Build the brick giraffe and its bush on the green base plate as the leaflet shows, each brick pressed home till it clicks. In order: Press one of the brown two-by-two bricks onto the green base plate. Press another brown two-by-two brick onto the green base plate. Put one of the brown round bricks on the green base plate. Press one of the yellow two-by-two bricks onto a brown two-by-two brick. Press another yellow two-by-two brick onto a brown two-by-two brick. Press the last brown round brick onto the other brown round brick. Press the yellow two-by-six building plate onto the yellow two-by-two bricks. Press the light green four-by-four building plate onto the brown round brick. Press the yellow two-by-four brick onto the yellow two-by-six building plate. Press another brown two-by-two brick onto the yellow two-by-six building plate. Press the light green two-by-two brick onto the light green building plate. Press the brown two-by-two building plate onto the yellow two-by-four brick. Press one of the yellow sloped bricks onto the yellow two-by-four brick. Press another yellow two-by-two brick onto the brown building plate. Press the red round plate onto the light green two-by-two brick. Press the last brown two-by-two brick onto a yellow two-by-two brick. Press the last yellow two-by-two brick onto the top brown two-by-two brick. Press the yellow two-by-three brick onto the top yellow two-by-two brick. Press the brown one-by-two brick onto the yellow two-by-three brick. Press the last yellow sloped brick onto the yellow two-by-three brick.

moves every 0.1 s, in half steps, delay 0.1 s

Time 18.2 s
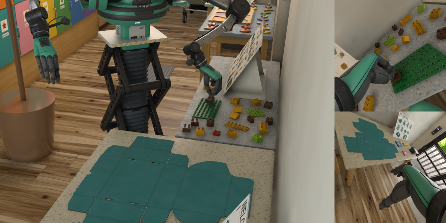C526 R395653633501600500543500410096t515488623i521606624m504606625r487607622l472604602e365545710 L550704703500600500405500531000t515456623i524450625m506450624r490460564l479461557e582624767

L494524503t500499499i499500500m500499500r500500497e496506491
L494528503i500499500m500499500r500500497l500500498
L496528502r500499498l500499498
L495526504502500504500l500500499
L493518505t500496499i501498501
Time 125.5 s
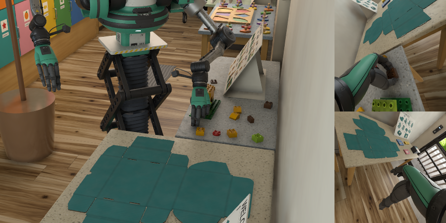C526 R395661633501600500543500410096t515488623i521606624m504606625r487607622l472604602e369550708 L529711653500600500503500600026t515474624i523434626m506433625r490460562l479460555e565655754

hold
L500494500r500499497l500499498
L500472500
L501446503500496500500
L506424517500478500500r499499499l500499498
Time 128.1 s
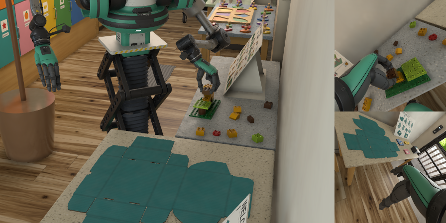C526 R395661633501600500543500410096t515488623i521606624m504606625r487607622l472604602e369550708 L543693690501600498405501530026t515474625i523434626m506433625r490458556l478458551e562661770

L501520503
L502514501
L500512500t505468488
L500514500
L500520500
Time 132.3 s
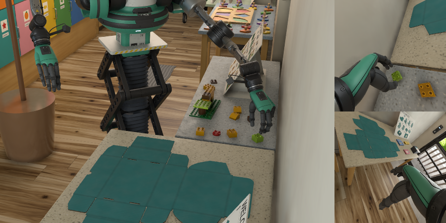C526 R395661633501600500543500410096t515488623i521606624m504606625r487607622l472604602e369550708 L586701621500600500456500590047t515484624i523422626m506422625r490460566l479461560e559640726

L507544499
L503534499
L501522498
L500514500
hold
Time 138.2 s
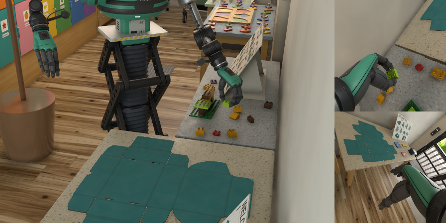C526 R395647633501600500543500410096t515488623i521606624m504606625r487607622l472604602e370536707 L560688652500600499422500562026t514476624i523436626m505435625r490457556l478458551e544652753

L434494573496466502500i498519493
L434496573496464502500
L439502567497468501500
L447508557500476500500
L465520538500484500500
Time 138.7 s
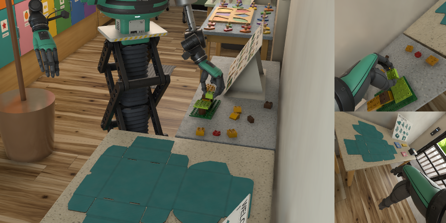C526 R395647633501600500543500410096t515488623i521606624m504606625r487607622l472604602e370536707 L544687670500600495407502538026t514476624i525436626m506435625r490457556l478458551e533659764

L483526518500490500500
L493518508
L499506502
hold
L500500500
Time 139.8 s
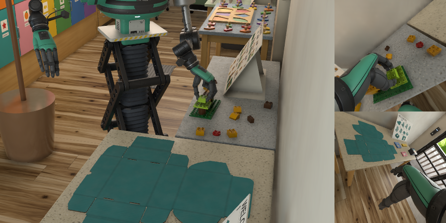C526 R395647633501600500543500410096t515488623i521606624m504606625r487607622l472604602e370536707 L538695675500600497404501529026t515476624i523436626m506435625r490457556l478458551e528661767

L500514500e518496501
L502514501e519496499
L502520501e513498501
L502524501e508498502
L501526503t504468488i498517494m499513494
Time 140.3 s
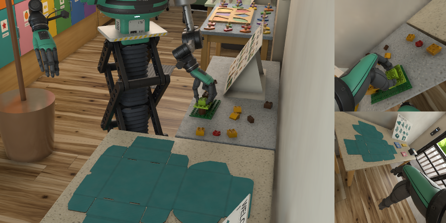C526 R395647634501600500543500410096t515488623i521606624m504606625r487607622l472604602e370536707 L538697675500600496404501529026t514476624i523436626m506435625r490457556l478458551e532660767

hold
hold
L501520503
L501514503
hold
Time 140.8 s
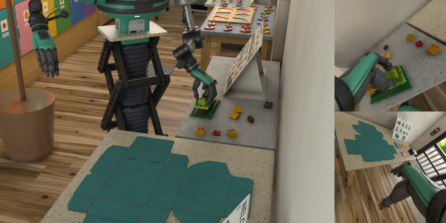C526 R395647634501600500543500410096t515488623i521606624m504606625r487607622l472604602e370536707 L538697675500600496404501529026t514476624i523436625m505435624r490457556l478458551e532660767

hold
hold
L501506503t502483496i499508498m500506498
L501500503t500501500i500501500m500501500
L499498502i500499500m500499500
L499494502t500501500i500499500m500499500
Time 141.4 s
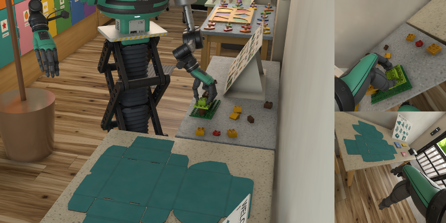C526 R395647633501600500543500410096t515488623i521606624m504606625r487607622l472604602e370536707 L538697675500600497404501529027t514477624i523436626m505435624r490457556l478458551e532660767

L497474501503506499500t500501500i500498500m500498500
L497456501505510498500t500502500i500497500m500497500
L500466500504508500500t501505500i500491500m500493500r500502504l500501503
L500488500502504501500t501502500r500501504
L500498500r500502507l501502506
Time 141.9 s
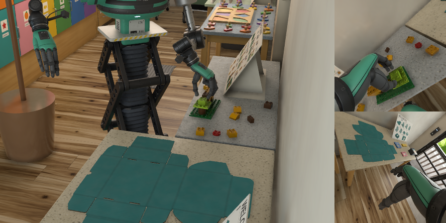C526 R395647633501600500543500410096t515488623i521606624m504606625r487607622l472604602e370535707 L538691675500600500406500534038t514482624i523429626m505429625r490458558l478459552e533659766

Lm501498500l500501503
Lt500496501i501504500m501502501r500501506l501502506
Lt500494501i501506500m501504501
Lt500495500i500506499
Lt500494500i500507500m500505500
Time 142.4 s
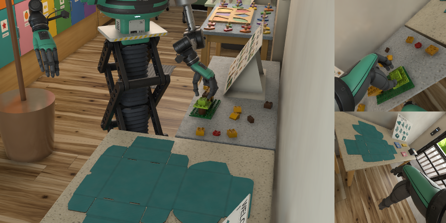C526 R395647633501600500543500410096t515488623i521606624m504606625r487607622l472604602e370535707 L538691675500600500406500534036t515479625i524429626m506428625r490460565l479461559e533659766

Lt500494500i500506500m500506500
Lt500495500m500506500
Lt500494500i500506500m500506500
Lt500495500i500506500m500506500
Lt500494500i500506500m500506500
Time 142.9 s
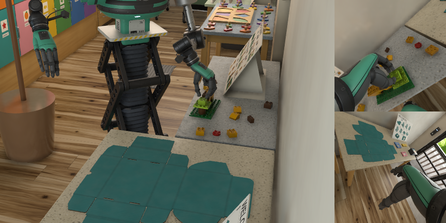C526 R395647633501600500543500410096t515488623i521606624m504606625r487607622l472604602e370536707 L538691675500600500406500534020t515471625i524437626m507436626r490460566l479461560e533659766

Lt500494500i500506500m500506500
Lt500494500i500506500m500506500
Lt500494500i500507500m500506500
Lt500494499m500506499
L503508499t500497499i499503499m500502499
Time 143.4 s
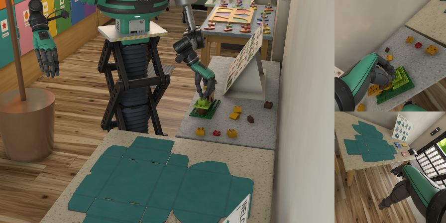C526 R395647633501600500543500410096t515488623i521606624m504606625r487607622l472604602e370536707 L538691675500600500406500534000t515462625i524447626m507447626r490460566l479461560e533659766

L503516499t501490497i498506498m499505498r500500499l500499499
L499520502t502481492i497509495m499509495r500500497l501500497
L496524502t503478491i497510495m499510495l501500497
L494528503t501488496i499506497m500505498r500500497l501499497
L494532503t500498500i500501500m500500501r500500497l501500497
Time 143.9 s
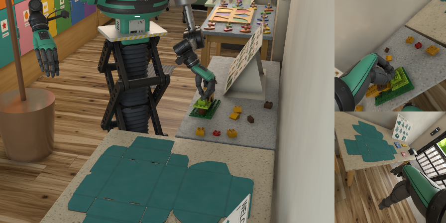C526 R395647633501600500543500410096t515488623i521606624m504606625r487607622l472604602e370535707 L539692675501600498406501534000t515457623i523450625m506451624r490460564l479461558e533659766

Lt501498499m499499501l500500498
L494530503t501498499r500500497l500500498
L494522503t501497498i501499500r500499498l500499499
L494512503
L494498503i501499500r500499500
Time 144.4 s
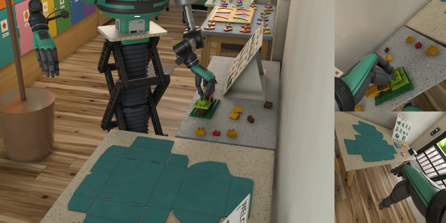C526 R395647634501600500543500410096t515488623i521606624m504606625r487607622l472604602e370536707 L539693675501600498406501534000t515459624i523451625m505451624r490459560l479460554e533660767

L495482502e506498494
L498460499l500500501e509496489
L502450501e508496486
L502466501i499501500
hold
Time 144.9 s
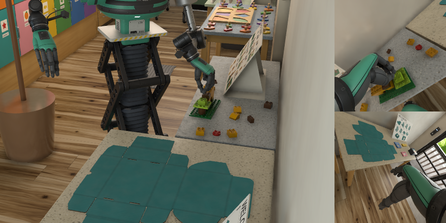C526 R395647633501600500543500410096t515488623i521606624m504606625r487607622l472604602e370535707 L538685675500600499406500534000t515458623i524450625m505450625r490459560l478460555e534659765

L500498500t500497500m501501500
hold
Li499502499
Lt500502501i501494502m500502499
Lt499518503i501479504m498511484r500500501
Lt498539502i498459502m499513466r500500502l500500502
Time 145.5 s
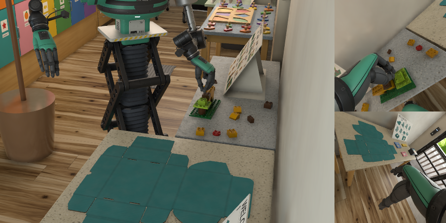C526 R395647633501600500543500410096t515488623i521606624m504606625r487607622l472604602e370536707 L538684675500600500406500534000t516459625i524446627m506451625r490459560l478460555e534659764

Lt498545499i494458498m499506457r500499503
Lt501537496i492468495m501496466r500499503l500500503
Li493482495m501494483r500500502
Lr500500502
Lt500504499m501499499r500501501l500500501
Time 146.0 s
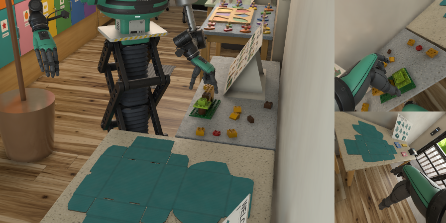C526 R395647633501600500543500410096t515488623i521606624m504606625r487607622l472604602e370536707 L538684675500600500406500534068t515510624i516397624m506457575r490458564l478460558e534659764

Lr500501501
Lr500501501
Ll501501501
Lr500501501
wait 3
L507504525500520500500t500497501i499509502
L514510552498542499500t500491502i499515502
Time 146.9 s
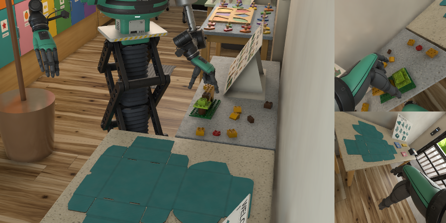C526 R395647633501600500543500410096t515488623i521606624m504606625r487607622l472604602e370536707 L538684675500600500406500534072t515513623i516395624m506457575r490460566l479461560e534659764

L519512568497558501500t500489502i499516497
L517510572497568501500t500488501i500511493e580454626
L517510567497572501500t500491498i500510486e591432620
L516510562498574503500t500492494i501511486
L512510555498574503500t500491487i501506491
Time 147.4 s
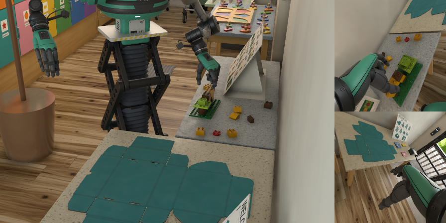C526 R395647633501600500543500410096t515488623i521606624m504606625r487607622l472604602e370535707 L543688693499600498441501581044t515497624i515418615m506456575r490460566l479461560e552650792

L512508553498574503500t501489484i501503495
L513508551500574504500t501489487i500502498
L514508549500572504500t500496501i501504498m500500499r500500499l500500499
L513508546500572504500t500500499i500501500r500499500l501500500
L512506544500570504500t499500499i500501500l501500500
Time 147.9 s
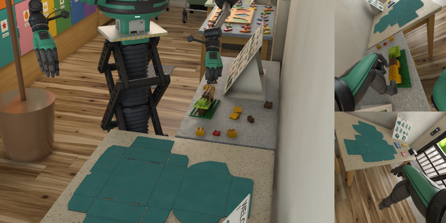C526 R395647633501600500543500410096t515488623i521606624m504606625r487607622l472604602e370536707 L546690707496600500506500600028t516483611i516426607m506456574r490460566l479461559e575619807

L518506538501562503500t500493496i501505499m500500498r500500499l500500499
L519506536501556503500t500499497i500499500m500500501r500501500l499500500
L514506536501558503500t500500499i500501500m500500501r499500500
L512506539501566503500t500502499i499496501r500500501l500500501
L511506541501572503500
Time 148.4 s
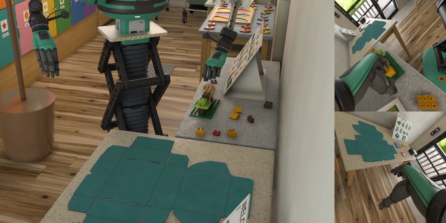C526 R395647633501600500543500410096t515488623i521606624m504606625r487607622l472604602e370536707 L549692718495600504559500580025t516482607i517427607m506457574r490460566l478461559e582600803

L511506541502574504500
L512508544503574502500
L512508544504574500500
L511508545504574500500
L511510545504574500500
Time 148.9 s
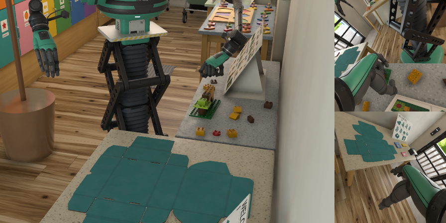C526 R395647633501600500543500410096t515488623i521606624m504606625r487607622l472604602e370536707 L552694729498600508597500526027t516482606i516424608m506456574r490460566l479461560e581608802

L512510548505574498500
L512510548506574497500
L514510549505574496500
L513510551505574496500e502506485
L512510553505574496500e505498487
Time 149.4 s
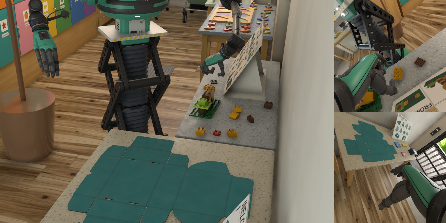C526 R395647633501600500543500410096t515488623i521606624m504606625r487607622l472604602e370536707 L555696742505599510591500459027t516482606i516424608m506456574r490460566l479461560e580616799

L513510554505574496500
L514512556505574496500
L517512560503572495500
L516516564503572495500
L516522569503572495500
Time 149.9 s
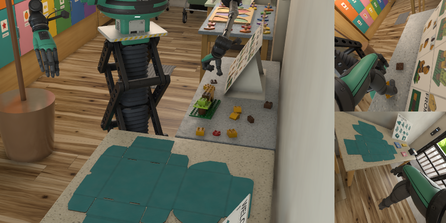C526 R395647633501600500543500410096t515488623i521606624m504606625r487607622l472604602e370536707 L559700757513599506546499411027t516482606i516424608m506456574r490460566l479461560e580613799

L515526563503564495500
L510530543500546496500
L506530522499528497500
hold
L502504501
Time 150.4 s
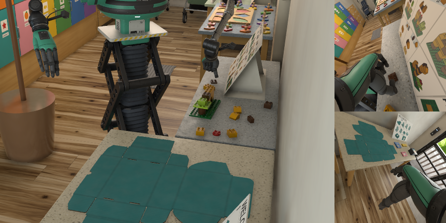C526 R395647633501600500543500410096t515488623i521606624m504606625r487607622l472604602e370536707 L562707769517598500503499400027t516482606i516424608m506456574r490460566l479461560e580610802

L500500500500500500500
hold
L497506498
L490522494
L487534495
L491534495
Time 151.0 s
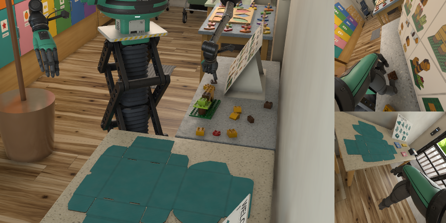C526 R395647633501600500543500410096t515488623i521606624m504606625r487607622l472604602e370536707 L560710768517598500503499400027t516482606i516424608m506456574r490460566l479461560e579613802

L497528498
L500522500
L500516500
hold
L500504500
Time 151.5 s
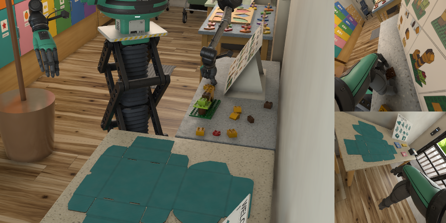C526 R395647633501600500543500410096t515488623i521606624m504606625r487607622l472604602e370536707 L560716767518598500503500400027t516482606i516424607m506456574r490460566l479461560e577619801

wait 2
Lt501496500i501504500
hold
Li500505500
Li500504501
Lt500497501i500504501
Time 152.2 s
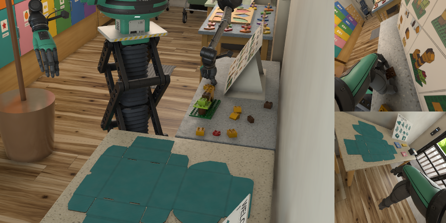C526 R395647633501600500543500410096t515488623i521606624m504606625r487607622l472604602e370536707 L559716767517598500503499400022t517479606i517428607m506456574r490460566l479461560e577619801

Li501504501
Lt499503500i500504500
Li500505500
Li500505500
hold
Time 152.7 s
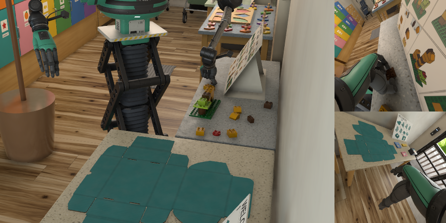C526 R395647633501600500543500410096t515488623i521606624m504606625r487607622l472604602e370536707 L559716768517598500503499400019t517479606i517434607m506456574r490460566l479461560e577619801

Lt500501500i500500501
Lt500497500i501502499m500500498r500500499l500500499
Lt500493499i501506497m500500497r500500497l501500497
Lt500491499i501508497m500500497
Lm500500497r500500497
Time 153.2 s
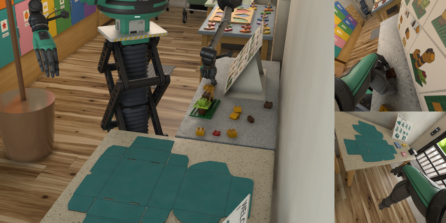C526 R395647633501600500543500410096t515488623i521606624m504606625r487607622l472604602e370536707 L559716767517598500503499400017t517478606i518435607m507456572r490460564l479461558e577619801

Lt500492498i502511496m500500497r500500497l501500497
Lm500500497
Lt500493497m500500497r500500497
Lm500500497r500500497l500500498
L500496500502496501500
